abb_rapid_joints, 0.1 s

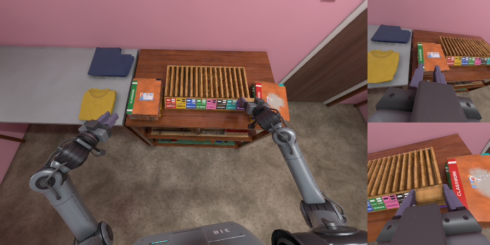R joints -11 37 4 113 -18 -47 50, 539 -413 157, 80 -14 -58, -17 -99 0, 69. L joints -6 12 26 129 -68 -37 47, 495 273 255, 83 -34 -44, -37 -93 1, 28. Torso joints 462. Base. Camera 215 -8 790, 36 -5 -93, -14 -99 0
T_ROB_R: MoveAbsJ [-10.9,36.8,4.1,113.3,-17.5,-47.4,50.3], vmax, fine, tool0;
T_ROB_R: g_MoveTo 69.3;
T_ROB_L: MoveAbsJ [-5.5,12.5,25.5,128.6,-67.5,-36.5,47.1], vmax, fine, tool0;
T_ROB_L: g_MoveTo 27.8;
Set_torso [462.4];
Set_base [0.0,0.0,0.0];

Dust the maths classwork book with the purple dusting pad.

T_ROB_R: MoveAbsJ [-14.7,39.0,10.9,111.6,-21.2,-43.5,53.9], vmax, fine, tool0;
T_ROB_R: g_MoveTo 59.6;
T_ROB_L: MoveAbsJ [-5.5,12.4,25.5,128.6,-67.4,-36.6,46.9], vmax, fine, tool0;
Set_base [0.0,0.1,0.0];
